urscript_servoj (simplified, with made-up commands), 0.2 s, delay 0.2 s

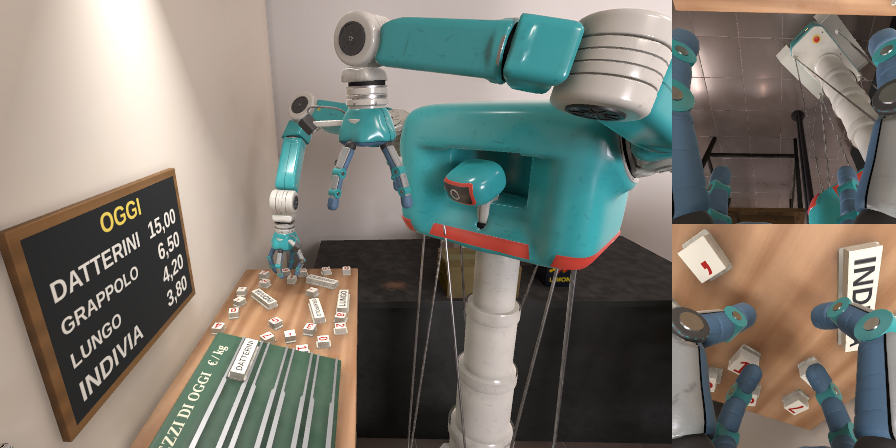R joints 52 102 -104 118 -109 36 -86, 242 -529 83, 3 -4 -100, 52 -85 5, 53, tips 0 -33 123, 33 0 123, 0 33 124, -33 0 123. L joints 106 22 -67 77 -74 99 -11, 418 -25 432, 0 0 -100, 0 -100 0, 126, tips 0 73 123, 73 0 123, 0 -73 123, -73 0 123. Torso joints 574. Base. Camera 846 372 573, -64 -71 -31, -73 68 -4
right: servoj([0.9068, 1.7762, -1.8101, 2.0518, -1.9009, 0.6369, -1.4925])
right: rq_move(148)
right: set_thumb([0.000, -0.033, 0.123])
right: set_index([0.033, 0.000, 0.123])
right: set_middle([0.000, 0.033, 0.124])
right: set_ring([-0.033, 0.000, 0.123])
left: servoj([1.8549, 0.3926, -1.1760, 1.3525, -1.2996, 1.7350, -0.1838])
left: rq_move(0)
left: set_thumb([0.000, 0.073, 0.123])
left: set_index([0.073, 0.000, 0.123])
left: set_middle([0.000, -0.073, 0.123])
left: set_ring([-0.073, 0.000, 0.123])
set_torso([0.574])
set_base([0.000, 0.000, 0.0000])

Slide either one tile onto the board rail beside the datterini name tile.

right: servoj([0.7881, 1.8037, -1.8893, 1.8930, -1.6708, 0.4372, -1.9640])
right: rq_move(149)
right: set_index([0.032, 0.000, 0.123])
right: set_ring([-0.032, 0.000, 0.123])
